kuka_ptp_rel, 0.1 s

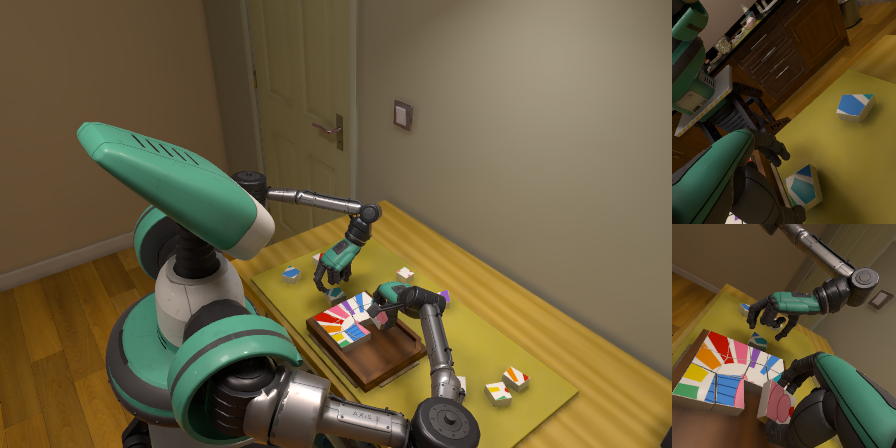R joints 80 40 -88 103 102 -40 -28, 438 43 99, -2 23 -97, 16 96 23, 40, tips 16 20 125, 23 75 125, 6 75 125, -10 42 60, -22 40 54. L joints 80 50 -83 92 108 -111 -130, 395 234 78, 0 -1 -100, 100 6 0, 57, tips 15 -11 124, 24 -83 126, 6 -83 126, -10 -40 66, -21 -39 59. Torso joints 283. Base. Camera -35 -703 947, 35 76 -55, 90 -43 -2

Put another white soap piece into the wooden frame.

R: PTP_REL {A1 -0.66, A2 -1.12, A3 0.99, A4 -1.43, A5 2.30, A6 -2.53, A7 -3.87}
R: GRIP(25.7)
L: PTP_REL {A1 -0.01, A2 -0.02, A3 0.02, A4 0.04, A5 0.00, A6 -0.01, A7 0.06}
L: GRIP(56.1)
